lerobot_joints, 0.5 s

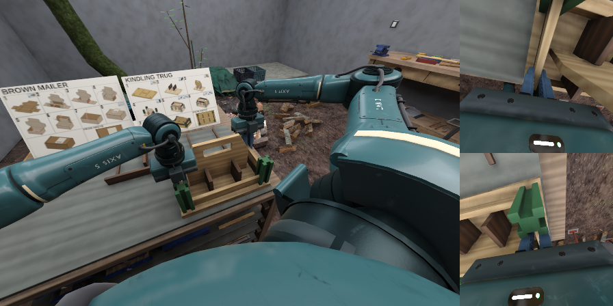R joints 112 77 -121 101 -80 88 42, 380 -416 99, -17 6 -98, -34 -94 0, 11. L joints 86 -9 -92 77 -94 87 66, 397 -136 91, 2 -1 -100, -34 -94 0, 11. Torso joints 416. Base. Head -43 43. Camera 90 -56 490, 54 -49 -68, -68 -74 0
{"right_j1.pos": 112.1, "right_j2.pos": 76.7, "right_j3.pos": -120.8, "right_j4.pos": 101.4, "right_j5.pos": -79.7, "right_j6.pos": 87.6, "right_j7.pos": 42.2, "right_grip.pos": 10, "left_j1.pos": 86.3, "left_j2.pos": -8.5, "left_j3.pos": -92.0, "left_j4.pos": 77.5, "left_j5.pos": -94.5, "left_j6.pos": 87.4, "left_j7.pos": 66.5, "left_grip.pos": 10, "t1.pos": 416.5, "forward.pos": 0.0, "left.pos": 0.0, "turn_left.pos": 0.0, "pan.pos": -42.5, "tilt.pos": 43.0}

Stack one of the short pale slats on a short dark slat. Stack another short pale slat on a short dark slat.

{"right_j1.pos": 112.1, "right_j2.pos": 76.7, "right_j3.pos": -120.8, "right_j4.pos": 101.4, "right_j5.pos": -79.7, "right_j6.pos": 87.6, "right_j7.pos": 42.2, "right_grip.pos": 24, "left_j1.pos": 86.2, "left_j2.pos": -8.4, "left_j3.pos": -91.8, "left_j4.pos": 77.5, "left_j5.pos": -94.3, "left_j6.pos": 87.4, "left_j7.pos": 66.2, "left_grip.pos": 24, "t1.pos": 416.5, "forward.pos": 0.0, "left.pos": 0.2, "turn_left.pos": 0.0, "pan.pos": -42.5, "tilt.pos": 43.0}
